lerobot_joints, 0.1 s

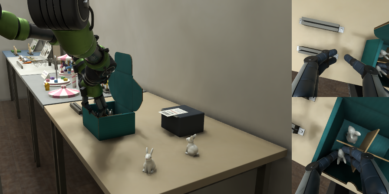R joints -41 -8 77 50 -47 80, 326 72 51, 23 15 -96, 30 -95 -8, 8, tips 0 -13 145, 12 12 147, -12 13 147. L joints 10 -16 95 39 -81 62, 386 203 104, 24 3 -97, -10 -99 -6, 17, tips 0 18 145, 12 -16 146, -12 -16 146. Torso joints 815. Base. Camera -205 -792 382, 65 71 -25, 74 -67 0
{"right_j1.pos": -41.4, "right_j2.pos": -8.3, "right_j3.pos": 76.8, "right_j4.pos": 50.3, "right_j5.pos": -46.8, "right_j6.pos": 80.0, "right_grip.pos": 7, "right_thumb_x.pos": 0.0, "right_thumb_y.pos": -12.7, "right_thumb_z.pos": 145.2, "right_index_x.pos": 11.5, "right_index_y.pos": 12.3, "right_index_z.pos": 146.9, "right_middle_x.pos": -11.5, "right_middle_y.pos": 13.5, "right_middle_z.pos": 146.5, "left_j1.pos": 9.6, "left_j2.pos": -15.8, "left_j3.pos": 95.2, "left_j4.pos": 39.0, "left_j5.pos": -81.0, "left_j6.pos": 62.4, "left_grip.pos": 14, "left_thumb_x.pos": 0.0, "left_thumb_y.pos": 17.8, "left_thumb_z.pos": 145.1, "left_index_x.pos": 11.5, "left_index_y.pos": -16.5, "left_index_z.pos": 146.5, "left_middle_x.pos": -11.5, "left_middle_y.pos": -16.4, "left_middle_z.pos": 146.4, "t1.pos": 814.8, "forward.pos": 0.0, "left.pos": 0.0, "turn_left.pos": 0.0}

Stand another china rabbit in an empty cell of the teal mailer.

{"right_j1.pos": -41.3, "right_j2.pos": -8.3, "right_j3.pos": 76.6, "right_j4.pos": 50.4, "right_j5.pos": -46.7, "right_j6.pos": 79.9, "right_grip.pos": 9, "right_thumb_x.pos": 0.0, "right_thumb_y.pos": -14.6, "right_thumb_z.pos": 145.2, "right_index_x.pos": 11.5, "right_index_y.pos": 14.8, "right_index_z.pos": 146.9, "right_middle_x.pos": -11.5, "right_middle_y.pos": 16.0, "right_middle_z.pos": 146.5, "left_j1.pos": 9.6, "left_j2.pos": -15.8, "left_j3.pos": 95.2, "left_j4.pos": 39.0, "left_j5.pos": -81.1, "left_j6.pos": 62.4, "left_grip.pos": 14, "left_thumb_x.pos": 0.0, "left_thumb_y.pos": 17.9, "left_thumb_z.pos": 145.1, "left_index_x.pos": 11.5, "left_index_y.pos": -16.6, "left_index_z.pos": 146.4, "left_middle_x.pos": -11.5, "left_middle_y.pos": -16.6, "left_middle_z.pos": 146.4, "t1.pos": 814.7, "forward.pos": 0.2, "left.pos": 0.1, "turn_left.pos": 0.0}
